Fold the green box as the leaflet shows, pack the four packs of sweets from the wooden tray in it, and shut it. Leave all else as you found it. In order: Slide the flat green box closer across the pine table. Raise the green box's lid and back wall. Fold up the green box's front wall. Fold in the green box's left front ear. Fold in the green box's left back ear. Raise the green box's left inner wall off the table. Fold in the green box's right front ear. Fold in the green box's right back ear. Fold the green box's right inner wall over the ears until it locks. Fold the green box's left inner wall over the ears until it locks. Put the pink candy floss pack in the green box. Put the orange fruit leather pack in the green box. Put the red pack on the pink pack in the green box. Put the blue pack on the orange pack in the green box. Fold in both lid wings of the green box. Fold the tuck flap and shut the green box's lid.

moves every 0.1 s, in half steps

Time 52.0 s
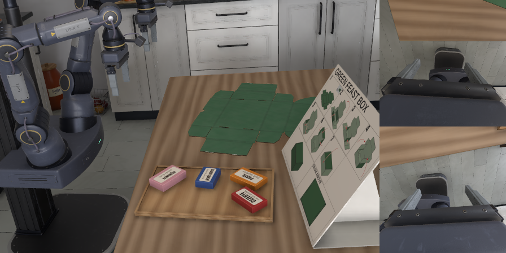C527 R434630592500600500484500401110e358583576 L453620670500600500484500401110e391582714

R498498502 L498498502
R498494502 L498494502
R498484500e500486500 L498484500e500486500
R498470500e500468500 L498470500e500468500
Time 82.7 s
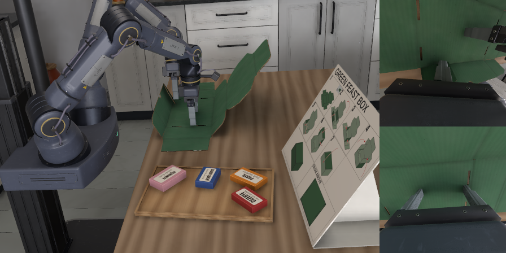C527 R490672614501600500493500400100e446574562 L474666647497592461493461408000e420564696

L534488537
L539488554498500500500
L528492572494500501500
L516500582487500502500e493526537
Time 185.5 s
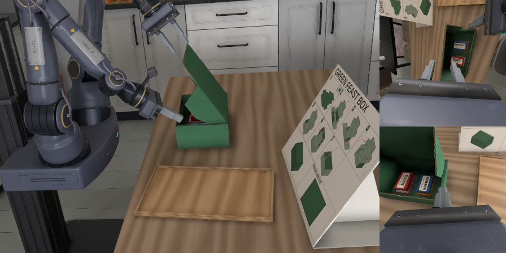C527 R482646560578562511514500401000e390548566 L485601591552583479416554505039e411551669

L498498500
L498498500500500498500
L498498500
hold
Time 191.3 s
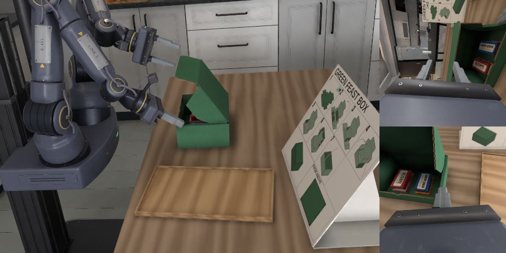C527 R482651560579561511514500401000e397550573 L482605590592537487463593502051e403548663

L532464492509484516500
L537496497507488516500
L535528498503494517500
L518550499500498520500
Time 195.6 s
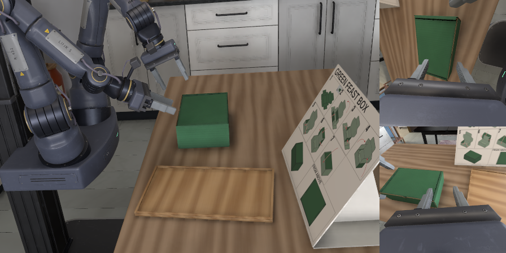C527 R477633552585550515518500402050e373548553 L478629590537593498407537506069e419551656

L498502502
hold
hold
hold
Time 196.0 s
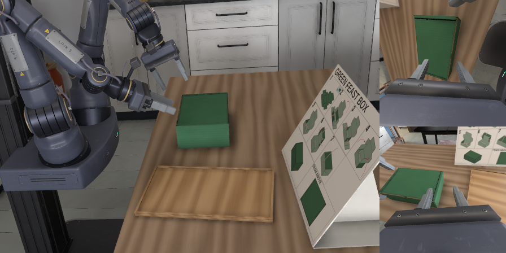C527 R477633552585550515518500402050e373548553 L478630590537593498407537506069e419551656

hold
hold
hold
hold
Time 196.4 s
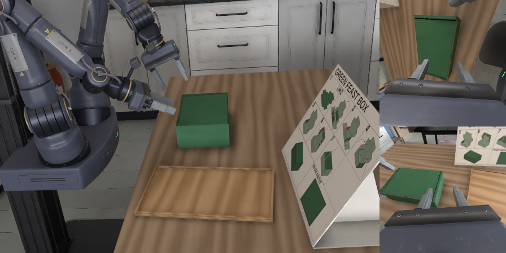C527 R477633552585550515518500402050e373548553 L478630590537593498407537506069e419551656

hold
hold
hold
hold
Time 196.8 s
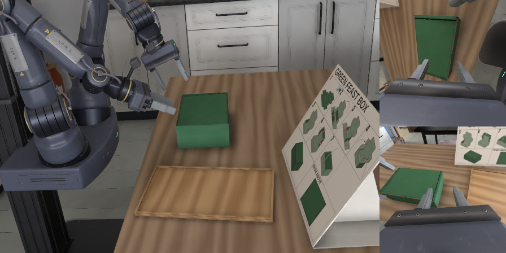C527 R477633552585550515518500402050e373548553 L478630590537593498407537506069e419551656

done
